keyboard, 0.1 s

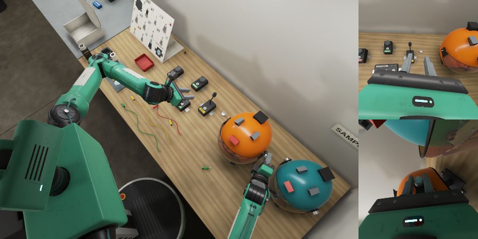R 275 1046 315, 44 37 82, -30 92 -25, 26. L -61 905 591, 68 65 34, 45 0 -90, 33. Base. Camera 1205, -11 89 45, 99 12 0

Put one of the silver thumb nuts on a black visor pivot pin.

R> a1 f1 x26
